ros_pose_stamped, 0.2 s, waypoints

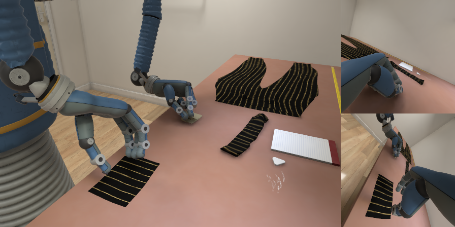R 568 16 99, 37 -7 -93, 29 96 4, 58, tips 27 33 198, 37 117 200, 7 117 199, -22 117 194. L 584 453 41, 67 -53 -52, -71 -66 -24, 0, tips 25 -56 199, 31 -82 200, 11 -71 106, -19 -67 95. Camera 952 -403 521, -42 78 -46, 88 47 0
right_pose: {position: {x: 0.5676, y: 0.0156, z: 0.0992}, orientation: {x: 0.146, y: 0.970, z: -0.007, w: 0.193}}
right_gripper: {position: 0.0582}
right_thumb: {thumb_x: 0.0266, thumb_y: 0.0326, thumb_z: 0.1984}
right_index: {index_x: 0.0368, index_y: 0.1167, index_z: 0.1995}
right_middle: {middle_x: 0.0074, middle_y: 0.1168, middle_z: 0.1993}
right_ring: {ring_x: -0.0219, ring_y: 0.1172, ring_z: 0.1937}
left_pose: {position: {x: 0.5844, y: 0.4531, z: 0.0411}, orientation: {x: 0.772, y: -0.404, z: 0.482, w: 0.094}}
left_gripper: {position: 0.0000}
left_thumb: {thumb_x: 0.0251, thumb_y: -0.0564, thumb_z: 0.1986}
left_index: {index_x: 0.0309, index_y: -0.0815, index_z: 0.1998}
left_middle: {middle_x: 0.0110, middle_y: -0.0711, middle_z: 0.1062}
left_ring: {ring_x: -0.0190, ring_y: -0.0673, ring_z: 0.0950}

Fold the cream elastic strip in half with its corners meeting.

right_pose: {position: {x: 0.5675, y: 0.0157, z: 0.0991}, orientation: {x: 0.146, y: 0.970, z: -0.007, w: 0.193}}
right_gripper: {position: 0.0585}
right_thumb: {thumb_x: 0.0266, thumb_y: 0.0324, thumb_z: 0.1984}
right_index: {index_x: 0.0368, index_y: 0.1166, index_z: 0.2000}
right_ring: {ring_x: -0.0219, ring_y: 0.1172, ring_z: 0.1938}
left_pose: {position: {x: 0.5837, y: 0.4524, z: 0.0398}, orientation: {x: 0.773, y: -0.400, z: 0.483, w: 0.097}}
left_thumb: {thumb_x: 0.0269, thumb_y: -0.0658, thumb_z: 0.1963}
left_index: {index_x: 0.0318, index_y: -0.0760, index_z: 0.1980}
left_middle: {middle_x: 0.0110, middle_y: -0.0711, middle_z: 0.1057}
left_ring: {ring_x: -0.0190, ring_y: -0.0673, ring_z: 0.0951}
